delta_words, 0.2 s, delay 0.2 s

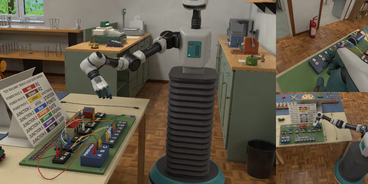R -142 510 1725, 41 90 14, 34 -1 -94, 12, tips 17 28 107, 17 66 108, 6 43 74, -10 40 66, -21 39 60. Base. Camera 1416, 1 26 96, 100 -2 0

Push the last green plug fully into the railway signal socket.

R right 12 down 13 away 19 tipnear 3 ccw 8 tipleft 4 open 1t500500500i500500500m500500500r500500500l500500499 B500500500
